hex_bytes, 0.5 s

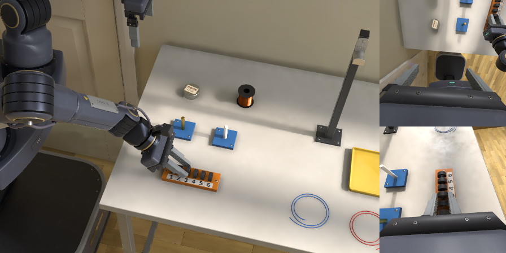R 2 1237 814, 69 71 -16, -23 1 -97, 24. L -107 986 1077, 0 100 0, -24 0 -97, 110. Camera 1268, 1 79 61, 100 -1 0

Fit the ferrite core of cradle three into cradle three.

7EE8018187FF8087FEA88800800800800800800000
